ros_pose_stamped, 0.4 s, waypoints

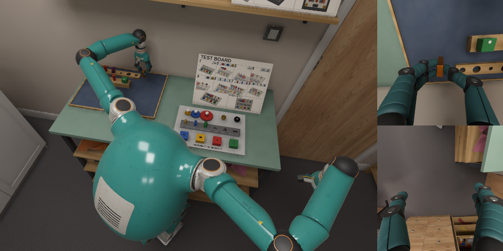R 271 -555 1013, 0 0 -100, 89 46 0, 126, tips 0 -75 146, 12 74 147, -12 74 147. L 463 489 922, -1 1 -100, -37 93 1, 7, tips 0 12 145, 12 -12 147, -12 -12 147. Base. Camera -256 -343 1824, 50 33 -80, 60 -79 5
right_pose: {position: {x: 0.2715, y: -0.5551, z: 1.0133}, orientation: {x: -0.521, y: -0.854, z: -0.001, w: 0.001}}
right_gripper: {position: 0.1261}
right_thumb: {thumb_x: 0.0000, thumb_y: -0.0749, thumb_z: 0.1456}
right_index: {index_x: 0.0115, index_y: 0.0737, index_z: 0.1467}
right_middle: {middle_x: -0.0115, middle_y: 0.0737, middle_z: 0.1467}
left_pose: {position: {x: 0.4626, y: 0.4889, z: 0.9225}, orientation: {x: 0.188, y: -0.982, z: -0.003, w: 0.002}}
left_gripper: {position: 0.0068}
left_thumb: {thumb_x: 0.0000, thumb_y: 0.0123, thumb_z: 0.1455}
left_index: {index_x: 0.0115, index_y: -0.0116, index_z: 0.1468}
left_middle: {middle_x: -0.0115, middle_y: -0.0117, middle_z: 0.1468}
base: {forward: 0.0000, left: 0.0000, turn_left: 0.000}

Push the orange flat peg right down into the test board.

right_pose: {position: {x: 0.2717, y: -0.5551, z: 1.0134}, orientation: {x: -0.521, y: -0.854, z: -0.001, w: 0.001}}
right_index: {index_x: 0.0115, index_y: 0.0736, index_z: 0.1468}
right_middle: {middle_x: -0.0115, middle_y: 0.0736, middle_z: 0.1468}
left_pose: {position: {x: 0.4656, y: 0.3429, z: 0.9224}, orientation: {x: 0.016, y: -1.000, z: 0.003, w: 0.008}}
left_gripper: {position: 0.0000}
left_thumb: {thumb_x: 0.0000, thumb_y: -0.0008, thumb_z: 0.1392}
left_index: {index_x: 0.0115, index_y: -0.0014, index_z: 0.1425}
left_middle: {middle_x: -0.0115, middle_y: -0.0016, middle_z: 0.1424}
base: {forward: -0.0001, left: 0.0000, turn_left: 0.000}
